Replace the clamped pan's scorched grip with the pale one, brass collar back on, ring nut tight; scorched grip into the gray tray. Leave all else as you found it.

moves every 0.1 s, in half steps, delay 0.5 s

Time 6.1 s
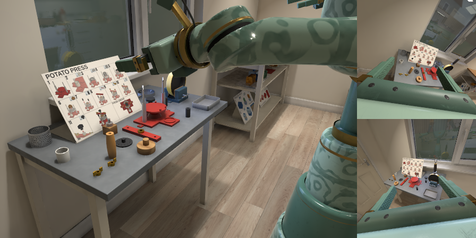C525 R622508557404526504502491600110e715508496 L485526385435524572569479569110e592506341

hold
B501499501
B504497502
B507495504
B511492506
B514490508
B518487511
B521485513
B524483514
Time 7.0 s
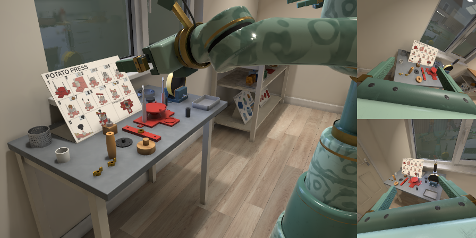C525 R621508558403526503501491600110e715508499 L485526386434524572568479570110e593506343

B528480516
B530478517
B532477519
B535476520
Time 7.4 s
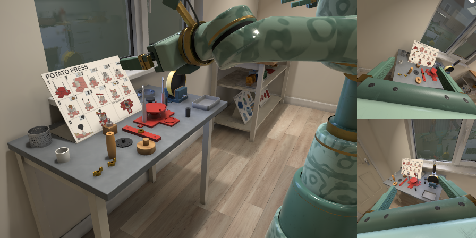C525 R617508567403526500498491600110e712508510 L486526391432524570566479572110e595506351

B537474521
B537473522
B539473523
B540472523
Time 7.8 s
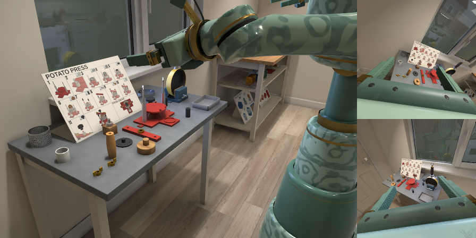C525 R609508582404526495493491599110e707508530 L488525399429524566563479575110e599506365

B540472523
B540472523
B540472523
B539472523
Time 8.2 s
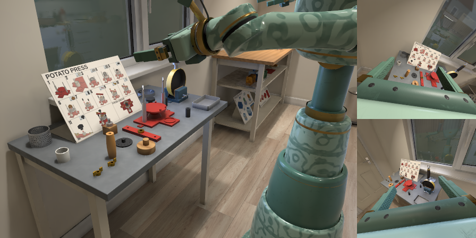C525 R596508602404526488485491599110e699508555 L489525411424524560557479580110e602506382

B538473522
B537474521
B535475520
B533477519
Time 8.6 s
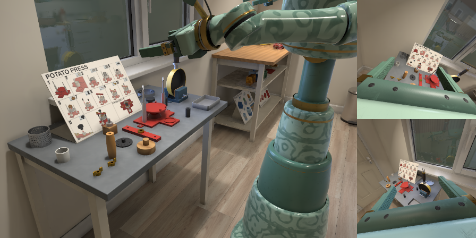C525 R585508618405526482479491597110e689508580 L489526420420524556552479583110e604506402

B531478518
B528480516
B525482515
B522484513
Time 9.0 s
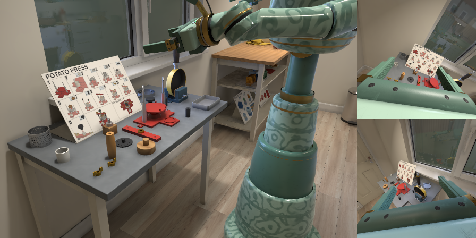C525 R572508634406526476473491596110e679508603 L489526431417524550546479586110e605506419

B520486511
B516488509
B512491507
B509494505
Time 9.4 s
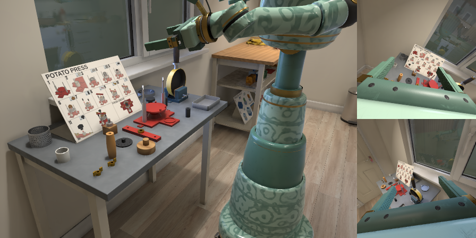C525 R560508647408526471468491594110e669508620 L489525440414524546541479589110e605506433

B505496503
hold
hold
hold
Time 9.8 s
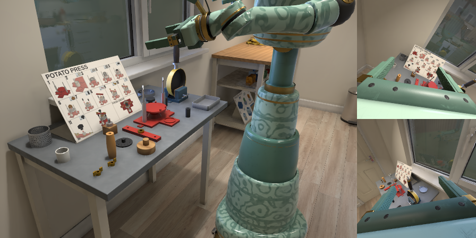C525 R554508653409526469466491594110e664508630 L488526444413524544539479589110e604506441

R500504500e507496507 L500504500
R499514501e518492519 L500514500e501508493
R500526500e521498525 L500526500e502516489
R500536500e519508523 L500536500e501528490
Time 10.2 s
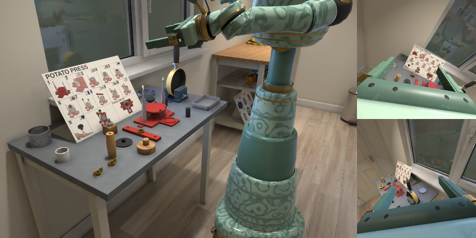C525 R554508654409526468465491593110e662508632 L488526444413524543539479590110e604506443

R500544500e516516521 L500546500e500536494
R500552500e512522517 L500552500e500538497
R500548500e509526511 L500548500e500536497
R500542500e506526511 L500542500e501536496
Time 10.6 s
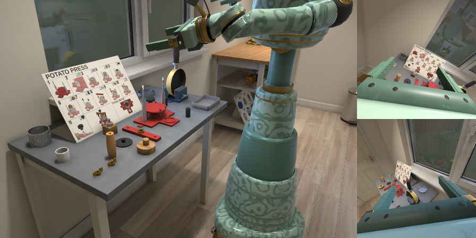C525 R553511654409526469465491593110e665507635 L488529444413524543539479590110e605508441

R500540500e506528511 L500540500e501536496
R501540499e505530510 L500540500e500538497
R501542499e506530508 L500542500e501538499
R500540500e505530510 L500540500e501538499
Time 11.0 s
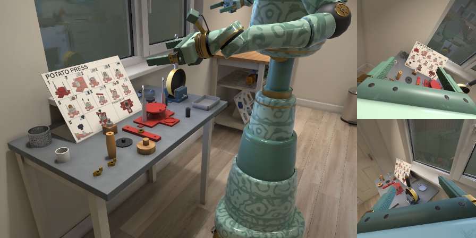C525 R553522654409526469465491593110e668511638 L488539444413524543539479590110e604516440

R499538501e503530508 L500538500e501536499
R500540500e503530508 L500540500e501536499
R500540500e503530508 L500540500e501536499
R500542500e503532508 L500542500e500538500
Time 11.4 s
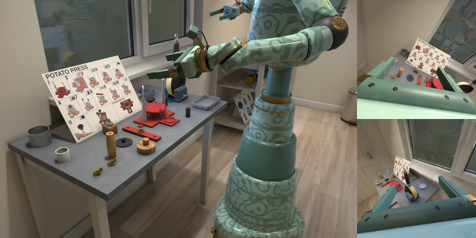C525 R554531654409526469465491593110e669518640 L488548444413524543539479590110e604524440

R500542500e503532508 L500542500e500538500
R500540500e503532508 L501542499e500538500
R500538500e503530508 L501540499e500536500
R500536500e503526511 L500538500e501534499
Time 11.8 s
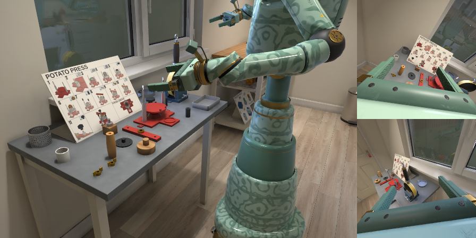C525 R554540654409526469465491593110e670524642 L488557444413524543539479590110e604532439

R500530497e505522513 L500530500e501532496
R501520499e505512513 L500518500e501522496
R500506500e503500508
hold
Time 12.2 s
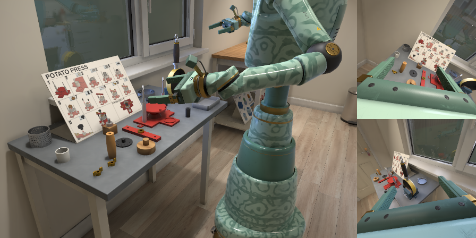C525 R553549654409526469465491593110e671531644 L488566444413524543539479590110e604540439

hold
hold
R499500499500498500460
R493498496503496497460
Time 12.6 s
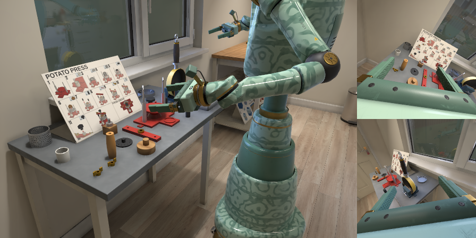C525 R553553654409526469466491593110e672534646 L488570444413524543539479590110e605545439

R483494492505494491471
R471486487509488484500
R463484481513484480500
R457482479515482475500
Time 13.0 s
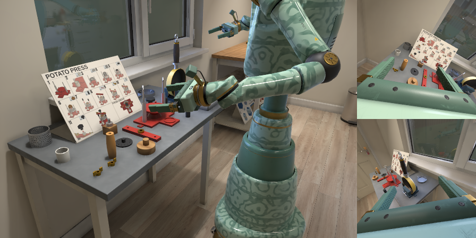C525 R553553654409526468465491593089e671534647 L488571444413524543539479590110e605545439

R455480477516482474500
R452478475519484474500
R451478473519484474500
R451476471519484471500
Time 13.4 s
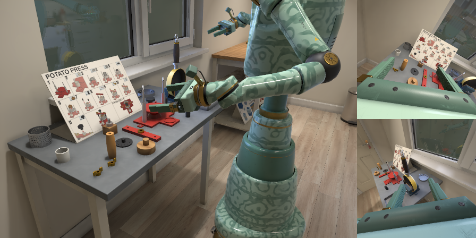C525 R546550650416539462454489588060e664528654 L488571444413524543539479590110e605545439

R449476469520486472500
R447476466522486474500
R448474465522486474500
R448474462522488474500
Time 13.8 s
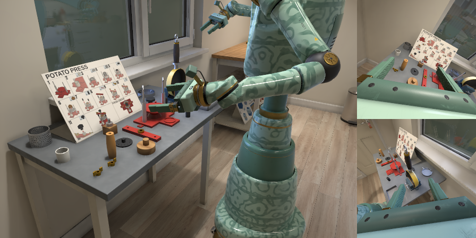C525 R536546644432560458441488580060e648524660 L488571444413524543539479590110e605545439

R449474458522490474500e404410500
R449474455522490474500e408362499
R451472459523490475500e410352482
R449472461523490475500e402372455
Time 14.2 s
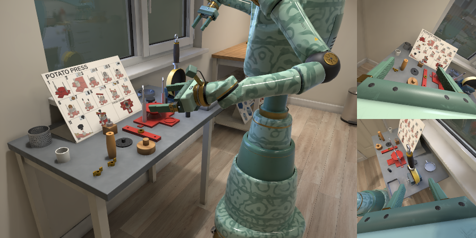C525 R526541638448576462431489572060e625519662 L488571444413524543539479590110e605545439

R448470459525492474500e400400434
R448470459525492474500e401424416
R448474459523492475500e402446403
R456488465523490478500
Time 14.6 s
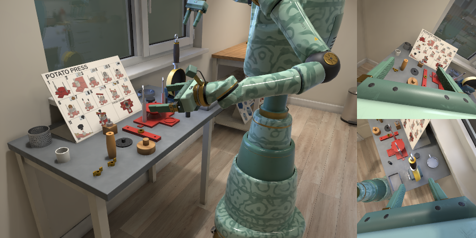C525 R515537629467590473424491564060e603495660 L488571444413524543539479590110e605545439

R471512473520490478500
R484524485515494484500
R494530495508496491500
R500520500504498496500
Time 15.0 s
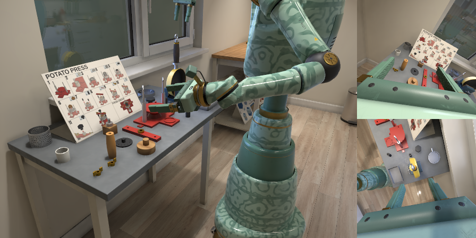C525 R503530621487598488419496558060e582477643 L488570444413524543539479590110e604545439

R501508501
hold
hold
R503514494500498500474
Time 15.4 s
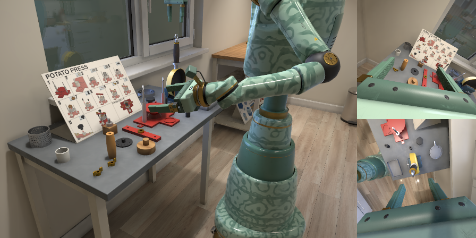C525 R499534617499600499416500554060e571478629 L488571444413524543539479590110e604545439

R505528489
R507542484500498500500
R508550483499498501500
R505548489
R504540496
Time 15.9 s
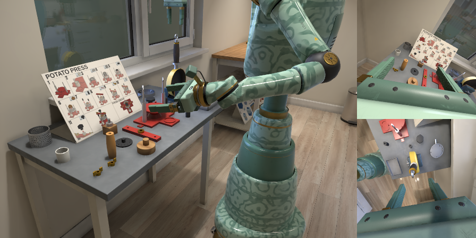C525 R499536616500600500415500553060e571479629 L488571444413524543539479590110e604545439

R501534499
R501528499
R500514500
R500504500
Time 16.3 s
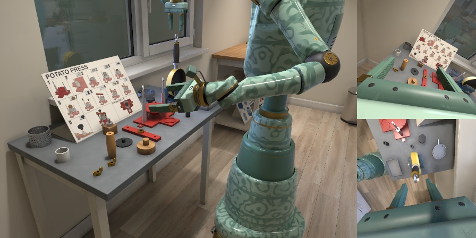C525 R500545613500600500414500552034e571484630 L488571444413524543539479590110e604545439

hold
R501498499500500500466
hold
hold
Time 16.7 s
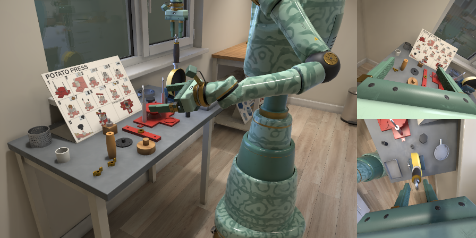C525 R501552613500600500414500552034e571487631 L488571444413524543539479590110e604545439

hold
hold
hold
R501500501500456500500
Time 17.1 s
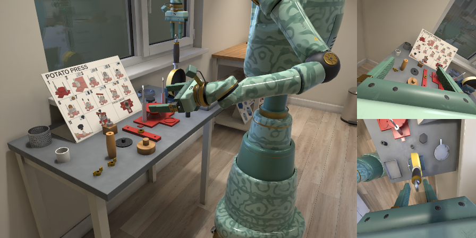C525 R501552613500600500414500552010e571487631 L488571444413524543539479590110e604545439

R501500501501412501500
R501500501501396501500
R501500501501396501500
R501500501501398501500
R501500501501396501500
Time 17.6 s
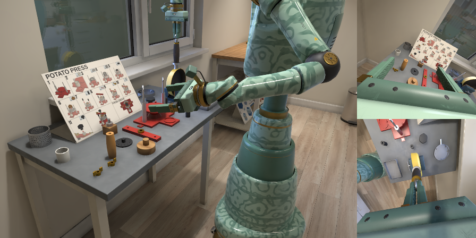C525 R501552613500600500413500549005e571488631 L488571444413524543539479590110e604545439

R501500501501396501500
R501500501501396501500
R501500501501396501500
R501500501500396503500
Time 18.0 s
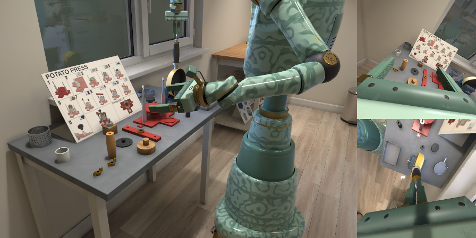C525 R500552613500600500403500475005e571492631 L488571444413524543539479590110e604545439

R503500503500396503500
R503500503500396503500
R503500503500398503500
R502500504500396503500
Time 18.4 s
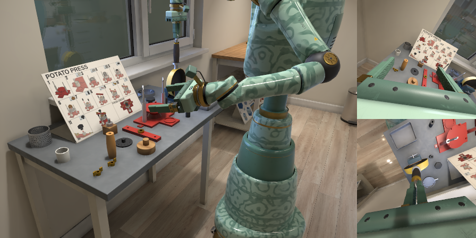C525 R500552613501600500457500410005e571496631 L488571444413524543539479590110e604545439

R502500504500396503500
R502500504500398503500
R502500504499396501500
R502500504499396501500
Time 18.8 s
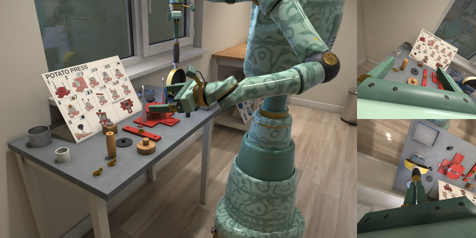C525 R500552613501600500524500403005e571500630 L488571444413524543539479590110e604545439

R502500504499396501500e501508501
R502500504499398501500
R502500504499396501500
R502502504499396501500
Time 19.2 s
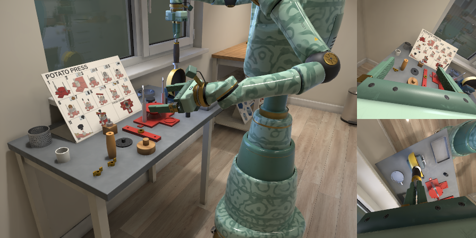C525 R500552612500600500585500447005e571504629 L488571444413524543539479590110e604545439

R502502504499398501500
R502502504500396500500
R502502504500396500500
R502502504500396500500
